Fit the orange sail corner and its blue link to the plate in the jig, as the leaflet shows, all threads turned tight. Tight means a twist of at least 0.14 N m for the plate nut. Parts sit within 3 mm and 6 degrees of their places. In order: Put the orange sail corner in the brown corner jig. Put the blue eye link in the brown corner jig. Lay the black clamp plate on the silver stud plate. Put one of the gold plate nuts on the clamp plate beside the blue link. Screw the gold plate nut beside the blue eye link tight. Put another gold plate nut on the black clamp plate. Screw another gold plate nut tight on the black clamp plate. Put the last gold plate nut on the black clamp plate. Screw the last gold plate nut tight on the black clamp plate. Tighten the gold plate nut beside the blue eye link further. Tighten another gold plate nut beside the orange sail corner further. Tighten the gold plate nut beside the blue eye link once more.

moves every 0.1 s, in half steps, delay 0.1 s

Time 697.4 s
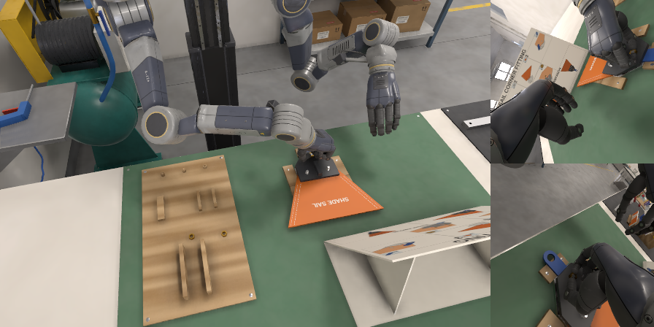C552 R542671390499600500591501541000t518537606i519559607m506543566r490541559l479540554e446633387 L584650399525593471533520592030t515476625i521431626m504431625r488430622l473428609e548661475

R498496500500580498500t500503499i500497499m500500499r500500499l500500499
R498496498500546498500t501501500i501499500m500500501r500499501l500499501
R500498498500506500500t501499500i501501500m500500502
R500500500500462502500t500498499i500502499
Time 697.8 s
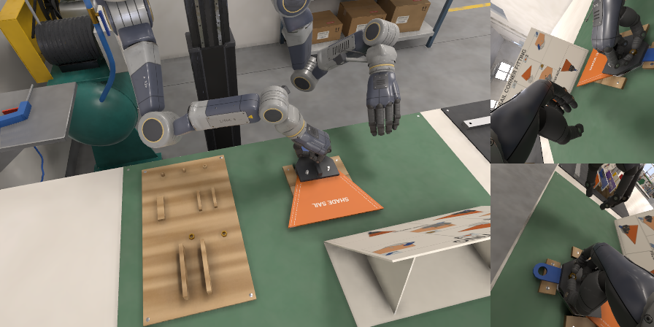C552 R541671390500600500600500497002t518535606i519560608m506543565r490540558l478540553e441641392 L584650399525593471533520592030t515476625i521431626m504431625r488430622l473428609e548661475

R500500502500428500500t500497500i500503499
R500500502500408500500t500498501
R498498502500402500500t499500501i499499501m500500508r500500507l501499506
R499498504502404500500t500508497i500493498m500500507r500500506l501499505
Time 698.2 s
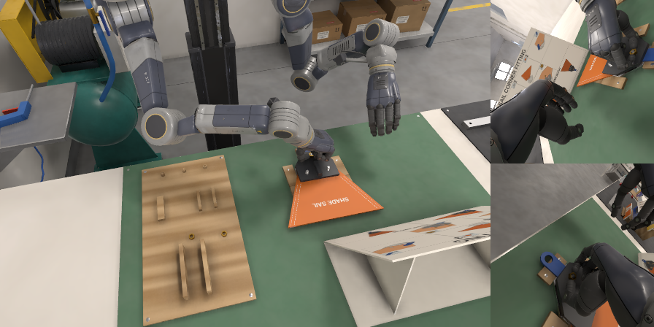C552 R542671390499600500582501557005t518533607i519563607m506543567r490540560l478540555e449632388 L584650399525593471533520592030t515476625i521431626m504431625r488430622l473428609e548661475

R499498506502418498500t501516492i502486493m500501503r500501502l501500502
R499498504500450498500t503520487i504481488m500500497r500500497l501500497
R498496502500488498500t502514492i502487492l501500497
R496496503500534500500t502513494i502489494m500500497r499500497l500500498
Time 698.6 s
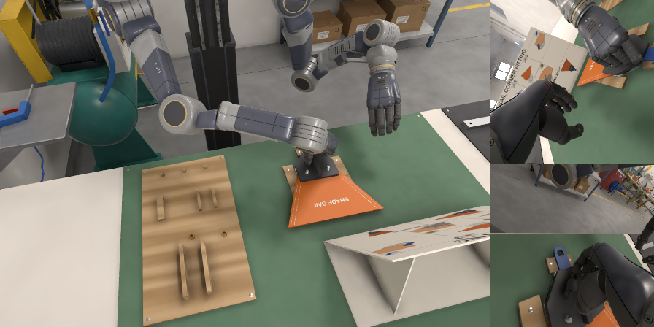C552 R542671390500600500554500584000t518537605i518559606m506543569r491540561l479539556e458626389 L584650399525593471533520592030t515476625i521431626m504431625r488430622l473428609e547661475

R496496501498572500500t502510495i502491495m500500497r499500497l500500498
R496496501498592500500i502491495m500500497l500500498e427548502
R496498501500598500500t501508496i501493496m500500497r500501497l500501498
R496498501500596498500t501507496i501494496m500500497l500501498
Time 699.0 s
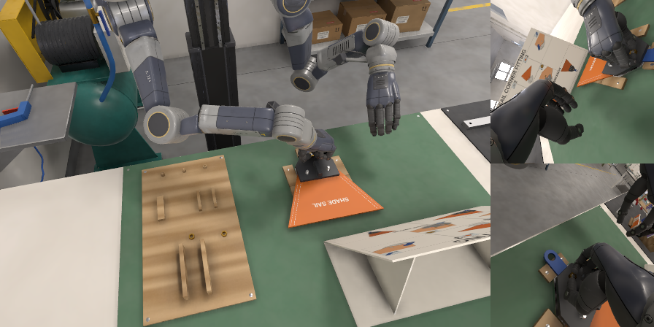C552 R542671390499600500593501536000t518537606i518559607m506543566r490540558l479539554e444636389 L584650399525593471533520592030t515476625i521431626m504431625r488430622l473428609e547661475

R496496501500586498500t500504498i500496498r500500499
R498496500500554500500t500501499i500498499m500500501r500499501l500499500
R500498500500516500500t500499500i501500500l500499501
R500498500500470500500t500498500i500502499
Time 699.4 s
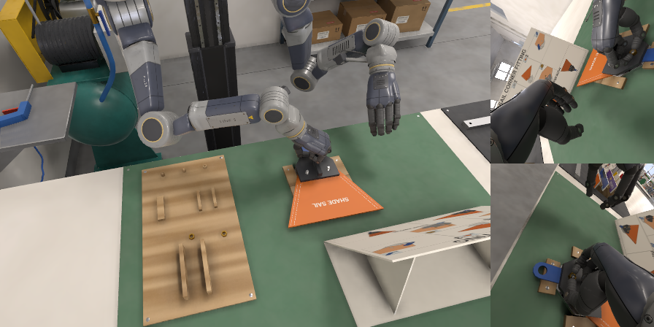C552 R542671390500600500600500495002t517535606i518560608m506543565r490540558l478539553e441640392 L584650399525593471533520592030t515476625i521431626m504431625r488430622l473428609e547661475

R498500502500432500500t500498501i500503500
R498500502500410500500t500498501
R500498502500402500500t500501500i500497501m500500508r500500508l501500506
R501498504500404500500t500506498i500496499r500500507
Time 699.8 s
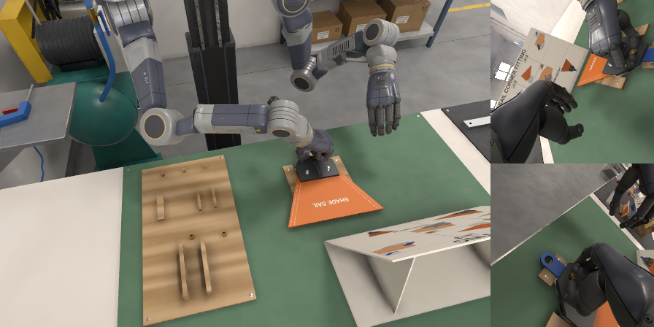C552 R542671390499600500589501546005t517533607i518563607m506543566r490540559l478539553e444635389 L584650399525593471533520592030t515476625i521431626m504431625r488430622l473428609e547661475

R499498506500412498500t502512494i502490495m500501504r500501503l501501503
R497498505500442498500t502515492i503487492m500500497r500500497l501501498
Rt502513493i502489494m500500497r500500497
R496496503500526500500i501489494m500500497r500500497l500500498
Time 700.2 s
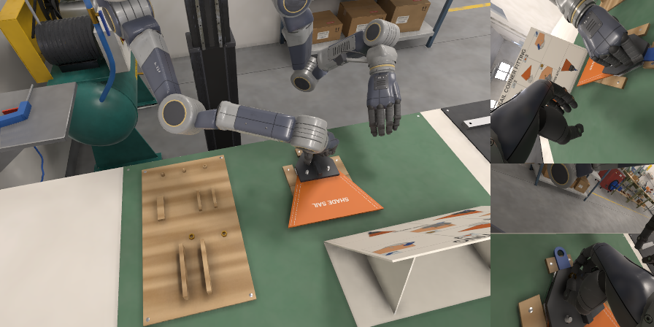C552 R542671390499600500553500585000t518537605i520559607m506543570r490540562l479540556e459625388 L584650399525593471533520592030t515476625i521431626m504431625r488430622l473428609e547661475

R496496501500566500500t501512494m500500497r500500497l500500498e439538491
R496498501498590498500t501511495i501491495l500500498
R496498501498600500500t501507497i501494497m500500497r500501497l500501498e436560518
R498498500500598500500t501503498i501497498m500500497r500501497l500501498
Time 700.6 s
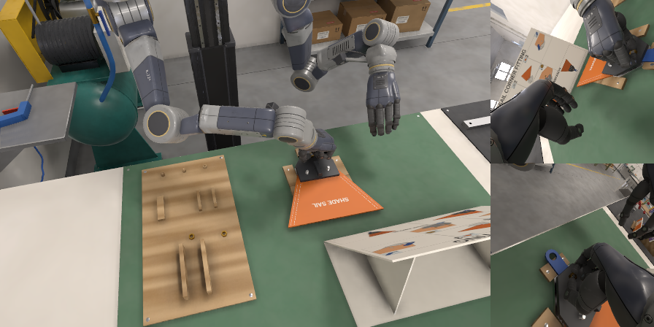C552 R541671390499600500592501539000t517537606i518560608m506543567r490540559l479540554e445635389 L584650399525593471533520592030t515476625i521431626m504431625r488430622l473428609e548661475

R498498500500590498500t501502499i501498499
R498498498500560498500t500501499i500499499m500500501r500499500l500499500
Rt500501500i499500500r500499502l500499501
R500498500500478500500t499499500i499501500
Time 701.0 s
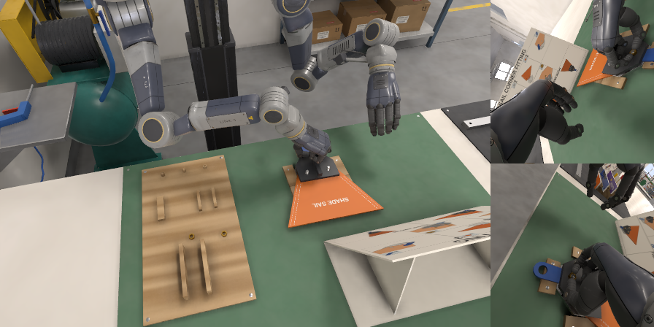C552 R541671390500600501600500495002t518535606i518560608m506543566r491540558l478540553e441641393 L584650399525593471533520592030t515476625i521431626m504431625r488430622l473428609e548661475

R500500502500440500500t500498501i500503500
R500500502500414500500t500498500i500503500
R498500502500404500500t500499500i500498500m500500506r500500504l501499505
R498498502500404500500t500504498i500496499m500500507r500501506
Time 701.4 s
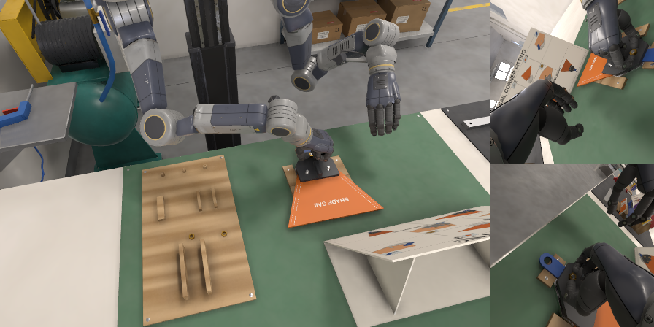C552 R542671390499600500586501551005t518533607i518563608m506543568r491540560l478539554e447634388 L584650399525593471533520592030t515476625i521431626m504431625r488430622l473428609e548661475

R501498504500408500500t501511495i502490496m500500504r499501503l501500503
R499498504500436498500t502517491i503485492m500501498r499501499l500501498
R497498505500472498500i503486492m500500497l501500497
R494498503500516500500t501514492i502487492m500500497r500500497l501500498
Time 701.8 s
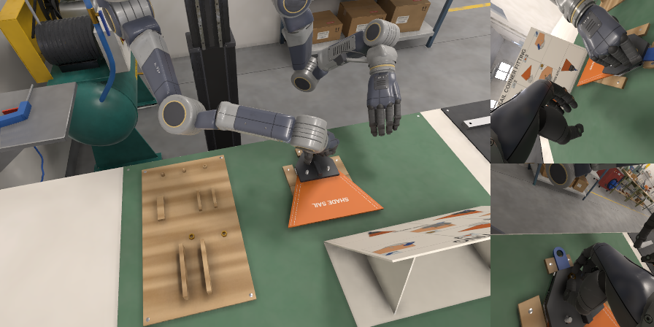C552 R542671390499600500553500585000t518536605i519559608m506544570r490541562l479540556e459625389 L584650399525593471533520592030t515476625i521431626m504431625r488430622l473428609e548661475

R496498503500558500500t501512494i502489493m500500497r500500497l501501498
R496498501498586500500t501510495i501490494m500500497l500500498
R496498501498598498500t501509496i502492495m500500497r500501497l500500498
R496498501500598498500t501507497i501493496m500500497r500501497l500500498
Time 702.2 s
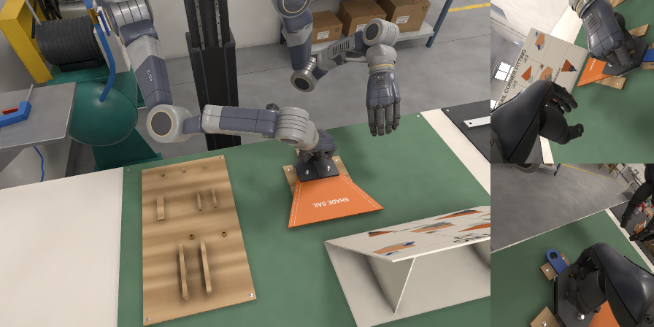C552 R542671390499600500586501551000t517537606i518559608m507544567r490540560l479540554e449632389 L584650399525593471533520592030t515476625i521431626m504431625r488430622l473428609e547661475

R498498500500594498500t501506497i501494496m500500497l500501498
R498498500500568498500t501505498i501494497m500501498r500501498e482520514
R500498500500530498500t501504498i501495497m500501498l500501499
Ri501496497r500501499l500501499
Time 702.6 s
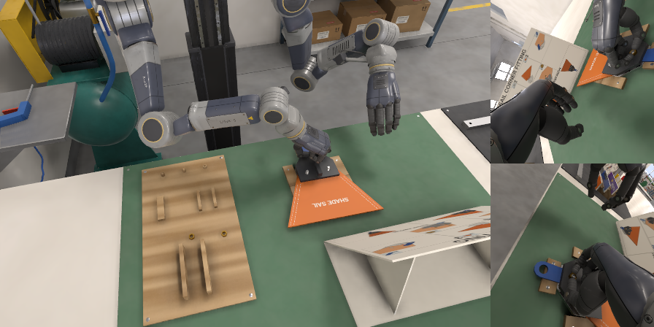C552 R541671390500600500600500496000t517536606i518559608m507544564r490542557l478541552e441641392 L584650399525593471533520592030t515476625i521431626m504431625r488430622l473428609e548661475

Rt501504498m500501499r500501499
Rt501504499i500497498
Rt500502499i500499499
R500498498500502500500t499500500i500501500m500499500r500499500
R500498498500480500500t500498500i500502500
R500500500498444502500t500497501i500503500
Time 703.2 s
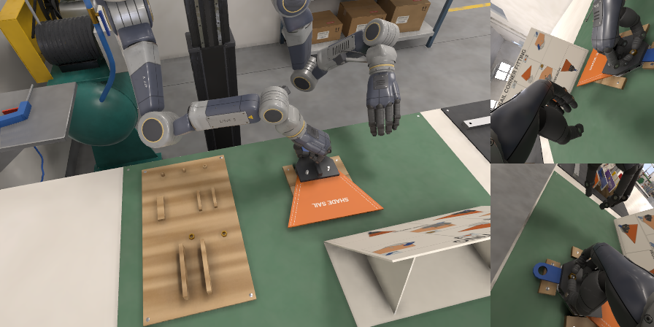C552 R542671390500600501600500494003t517535606i518560608m506545562r490542556l478542551e441641392 L584650399525593471533520592030t515476625i521431626m504431625r488430622l473428609e547661475

R500500502498418502500t500497500i499503500
R501500504500406500500t500497500
R499498504502404500500t501502499i500499500m500499512r500499510l501498509
R499498504502406500500t501509496i501493497m500499510r500499508l501498507
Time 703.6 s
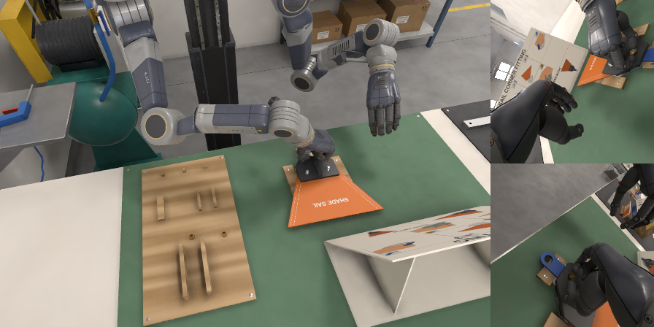C552 R542671390499600500588501547007t517532606i518563607m507544563r490542556l478542551e447634388 L584650399525593471533520592030t515476625i521431626m504431625r488430622l473428609e547661475

R499498504500428498500t502517492i503486493m500500505r500500504l501499504
R498498502500464498500t503521489i504482489m500500497r500500497l500500498
R496498503500508500500t502519489i503483490m500500497r500500497
R494500501500550500500t502517490i503484490m500500497r500500497l500500498
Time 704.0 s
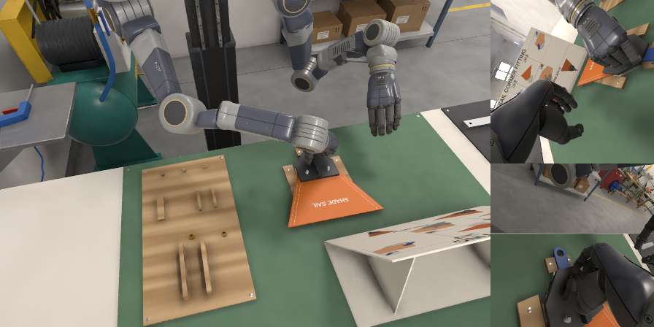C552 R543671390499600500554500584001t518536606i518560607m507543569r490541561l479540556e458626388 L584650399525593471533520592030t515476625i521431626m504431625r488430622l473428609e547661475

R494500501500580500500i503485491m500500497r500500497l501501498e428548495
R494502501498598500500t501514492i502486492l501501498
R494502501498602500500t500511493i502489493m500500497r500501497l500501498
R496500503500596498500t500510494i502490494l500500498
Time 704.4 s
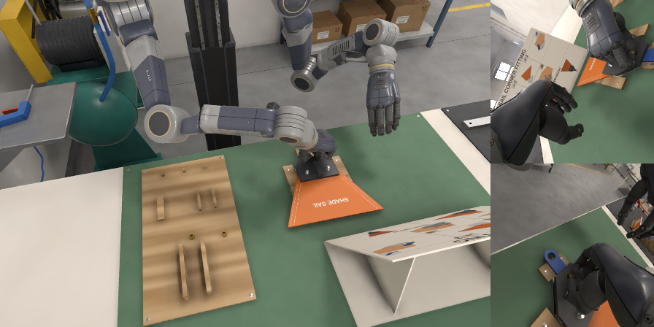C552 R542671390499600500593501538000t518537606i518560607m507543566r491541558l479540553e444636389 L584650399525593471533520592030t515476625i521431626m504431625r488430622l473428609e547661475

R496500503500576498500t500505497i501494497m500500499r500500499l500500499
R498500502500540498500t500501500i500499500m500500501r500499501l500500501
R500500502500498498500t501499500i500501500
R500500502500454500500t501497501i500503500
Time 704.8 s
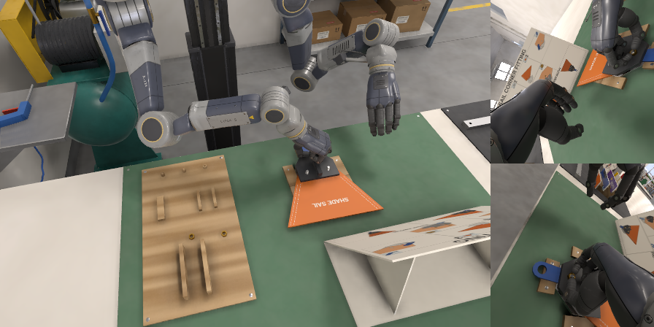C552 R542671390499600500600501495001t518536606i518560607m507543565r491541557l479541552e441640391 L584650399525593471533520592030t515476625i521431626m504431625r488430622l473428609e548661475

R500500502500424500500t501497500i500504500m500500501
R500498502500408500500t500498500
R500498502500402498500t499501499i500499500m500500509r499500508l501498506
R501498504502406498500t500508497i501493498m500500507r499500506l501499505
